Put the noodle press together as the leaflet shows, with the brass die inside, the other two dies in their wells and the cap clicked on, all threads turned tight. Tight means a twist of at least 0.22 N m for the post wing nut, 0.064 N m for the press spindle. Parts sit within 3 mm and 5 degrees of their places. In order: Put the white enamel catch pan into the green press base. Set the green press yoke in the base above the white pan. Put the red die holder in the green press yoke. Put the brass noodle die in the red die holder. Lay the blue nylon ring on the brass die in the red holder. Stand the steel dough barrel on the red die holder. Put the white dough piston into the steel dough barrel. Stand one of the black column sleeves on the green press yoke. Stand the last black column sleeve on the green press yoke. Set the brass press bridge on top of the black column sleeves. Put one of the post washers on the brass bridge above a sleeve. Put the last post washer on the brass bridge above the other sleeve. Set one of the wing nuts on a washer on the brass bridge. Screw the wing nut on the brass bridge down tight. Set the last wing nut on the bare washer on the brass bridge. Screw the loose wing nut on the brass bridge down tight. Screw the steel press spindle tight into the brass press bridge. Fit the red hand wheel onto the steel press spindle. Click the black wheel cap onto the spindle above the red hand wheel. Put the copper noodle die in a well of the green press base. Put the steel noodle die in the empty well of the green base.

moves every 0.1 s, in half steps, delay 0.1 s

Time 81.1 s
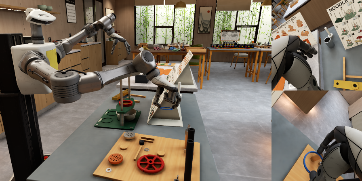C517 R535580457497599486598500480029t514518623i517579623m507548570r489546562e435547425 L474540619500600500401500487104t509510633i525388635m506387635r489387631e403501690

R485412509512490499500
R477416516512488499500
R470418524510486499500
R462426535510484499500
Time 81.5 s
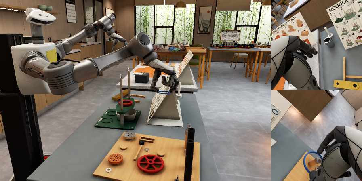C517 R531562461499600494599500489029t514518623i517579623m507548570r489546562e433539422 L474540619500600500401500487104t509510633i525388635m506387635r489387631e403501690

R457436543508484499500
R449450552508484499500
R444460560506484500500
R440472566504484502500
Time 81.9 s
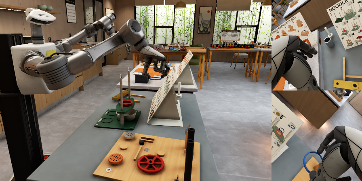C517 R519550474501600499600499503029t514518623i517579623m507548570r489546562e430534420 L473540619500600500401500487104t509510633i525388635m506387635r489387631e403501690

R439484568502484502500
R439492570502484502500e500494500
R439496570502486502500e504494504
R439498572502486502500e508498505
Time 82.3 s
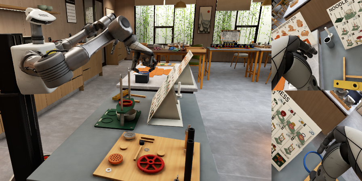C517 R506548488501600500599499514029t514518623i517579623m507548570r489546562e429532420 L473540619500600500401500487104t509510633i525388635m506387635r489387631e403501690

R439500572502486502500
R439506570500486502500
R441516568500486502500
R444532566502486500500
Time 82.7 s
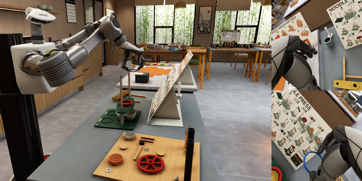C517 R495550502500600500597500523029t514518623i517579623m507548570r489546562e432533422 L473540619500600500401500487104t509510633i525388635m506387635r489387631e403501690

R452550555502488500500
R465566541500492502500
R478578526500494502500
R487584513
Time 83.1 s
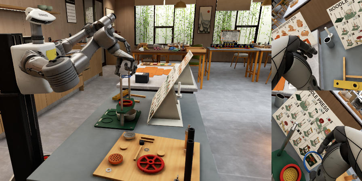C517 R487566511500600500595500530029t514518623i517579623m507548570r489546562e434540423 L474540619500600500401500487104t509510633i525388635m506387635r489387631e403501690

R492586505
R496586500
R498586500
R498578500
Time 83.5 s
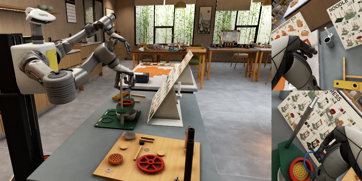C517 R487582511500600500595500530029t514518623i517579623m507548570r489546562e431552422 L473540619500600500401500487104t509510633i525388635m506387635r489387631e403501690

R498566500
R498546500
R498520500
hold
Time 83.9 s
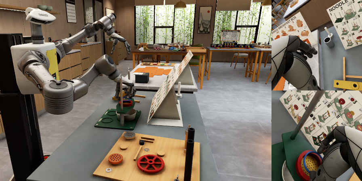C517 R487593511500600500595500530029t514518623i517579623m507548570r489546562e429559422 L474540619500600500401500487104t509510633i525388635m506387635r489387631e403501690

hold
R498502498504500502500
R500508496506500504500
R500512498504500502500
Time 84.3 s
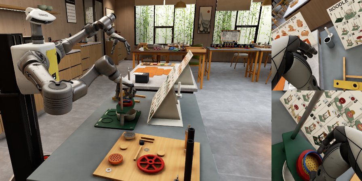C517 R487594511499600503595501530029t514518623i517579623m507548570r489546562e428559421 L473540619500600500401500487104t509510633i525388635m506387635r489387631e403501690

R498512500
R498506500
hold
hold
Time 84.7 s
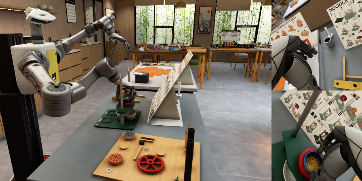C517 R487596511499600503595500530029t514518623i517579623m507548570r489546562e428560421 L473540619500600500401500487104t509510633i525388635m506387635r489387631e403501690

hold
Lr500502500
Lr499521500
Li501500500r499555485
Lr500562458
Lr501542444
Lr502514459
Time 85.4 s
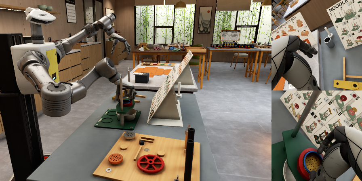C517 R487596511499600503595500530029t514518623i517579623m507548570r489546562e428560421 L473540619500600500401500487104t509510633i526388635m506387635r488455590e403501690

hold
Lr501500495
Rt500504500i500496499 Lr500500498
Rt500501500i500499500
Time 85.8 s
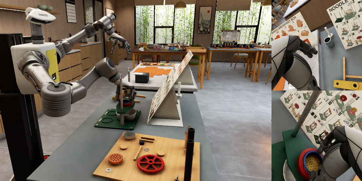C517 R487596511499600503595500530029t514518623i517579623m507548570r489546562e428560421 L474540619500600500401500487104t509510633i526388635m506387635r489457572e403501690

Rt500499500i500501500
Rt500499501
R498500500t500498502i500502500
Rt499496505i500506504m500499505r500499504
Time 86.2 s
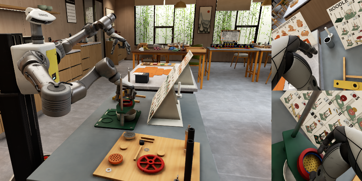C517 R487596511499600503595500530031t514517624i517580623m507548570r489546562e428560421 L474540619500600500401500487104t509510633i526388635m506387635r489457572e403501690

Rt499498502m500500506r500499506
Rt500498501i500504503m500500506r500499505
R498498500t499497500i499503501m500500503r500499503
R498476500i499502501
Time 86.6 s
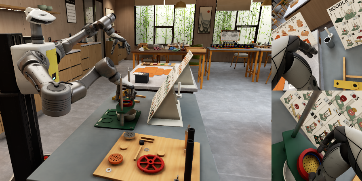C517 R487595511498600503595501530036t513515626i516586627m507547577r489544568e428560421 L474540619500600500401500487104t509510633i526388635m506387635r489457572e403501690

R498450500
R500420498t500500499m500500501r500500501
R500402498t500501500i500499500m500500502r500500502
R502396496498500500500t500501500m500500502
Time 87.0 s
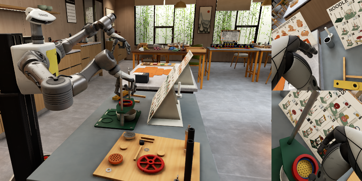C517 R487580511499600503595500530037t513515626i516587628m507547578r489544570e430551421 L473540619500600500401500487104t509510633i526388635m506387635r489457572e403501690

R506394494m500500502
R511394489r500500501
R517396487
R525400480498500498500
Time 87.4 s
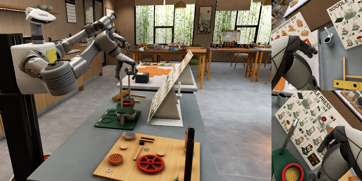C517 R490558509499600503595500530036t513515626i516586628m507547580r489544571e433538422 L473540619500600500401500487104t509510633i526388635m506387635r489457572e403501690

R532406470
R545424457
R558446444
R566470433498500498500
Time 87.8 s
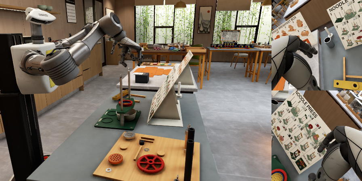C517 R500542500499600502595500530036t513515626i516586628m507547580r489544571e434530423 L473540619500600500401500487104t509510633i526388635m506387635r489457572e403501690

R567488425
R560496418e485496489
R550498414e483496487
R539500425
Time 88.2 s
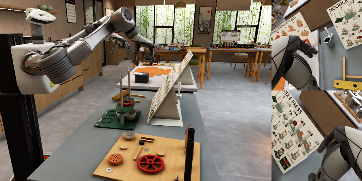C517 R514540483499600501595501531036t513515626i516586628m507547580r489544571e431529421 L474540619500600500401500487104t509510633i526388635m506387635r489457572e403501690

R532504446
R518504471
hold
R498498500
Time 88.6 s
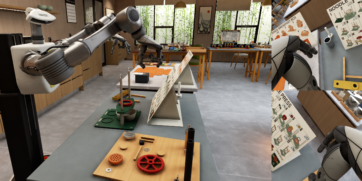C517 R518541475500600501595500530036t513515626i516586628m507547580r489544571e430530420 L474540619500600500401500487104t509510633i526388635m506387635r489457572e403501690

hold
hold
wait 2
R496500504
hold
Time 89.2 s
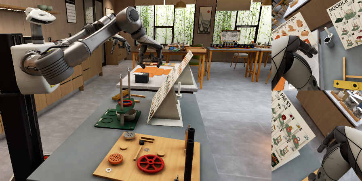C517 R518541475500600501595500530036t513515626i516586628m507547580r489544571e430530420 L474540619500600500401500487104t509510633i526388635m506387635r489457572e403501690

R498498502
hold
hold
B503499500
B511495500
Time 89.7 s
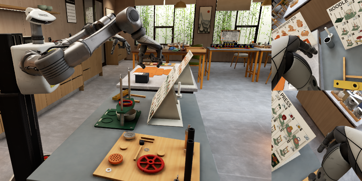C517 R518541475500600501595500530036t513515626i516586628m507547580r489544571e430530420 L474540619500600500401500487104t509510633i526388635m506387635r489457572e404501690

B523491500
B534487500
B543484500
B547482500
